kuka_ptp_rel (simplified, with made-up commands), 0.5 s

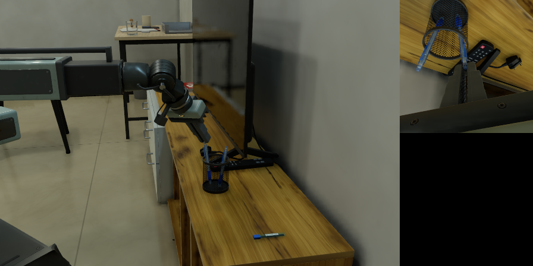R joints -39 113 26 -64 -61, 568 546 160, 10 58 -81, -99 -3 -14, 6. Torso joints 294. Camera 1174 -338 551, -54 77 -33, 82 57 0

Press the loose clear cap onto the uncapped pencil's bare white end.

PTP_REL {A1 1.81, A2 19.6, A3 3.69, A4 -3.46, A5 -0.20}
GRIP(0.0)
